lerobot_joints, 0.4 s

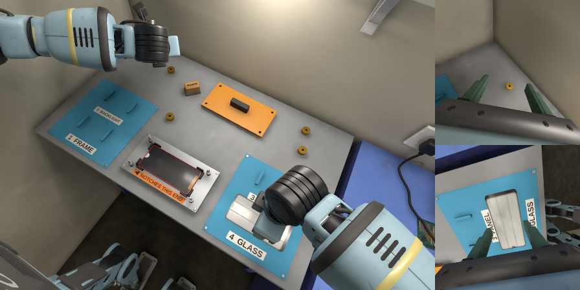R joints 64 50 -87 116 56 -78 -21, 339 -223 57, 0 0 -100, -100 1 0, 66. L joints 68 28 -78 81 16 -85 -82, 599 251 117, 55 45 -71, 64 -77 2, 77. Torso joints 499. Base. Camera 183 -156 624, 42 19 -89, 50 -87 4
{"right_j1.pos": 63.9, "right_j2.pos": 50.3, "right_j3.pos": -86.7, "right_j4.pos": 115.6, "right_j5.pos": 56.4, "right_j6.pos": -77.5, "right_j7.pos": -21.1, "right_grip.pos": 60, "left_j1.pos": 68.0, "left_j2.pos": 27.7, "left_j3.pos": -77.6, "left_j4.pos": 81.1, "left_j5.pos": 15.9, "left_j6.pos": -84.8, "left_j7.pos": -81.6, "left_grip.pos": 70, "t1.pos": 499.5, "forward.pos": 0.0, "left.pos": 0.0, "turn_left.pos": 0.0}

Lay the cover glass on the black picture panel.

{"right_j1.pos": 64.0, "right_j2.pos": 51.4, "right_j3.pos": -86.5, "right_j4.pos": 115.5, "right_j5.pos": 57.4, "right_j6.pos": -77.2, "right_j7.pos": -22.3, "right_grip.pos": 85, "left_j1.pos": 68.0, "left_j2.pos": 27.7, "left_j3.pos": -77.6, "left_j4.pos": 81.1, "left_j5.pos": 15.9, "left_j6.pos": -84.8, "left_j7.pos": -81.6, "left_grip.pos": 70, "t1.pos": 499.5, "forward.pos": 0.0, "left.pos": 0.0, "turn_left.pos": 0.0}
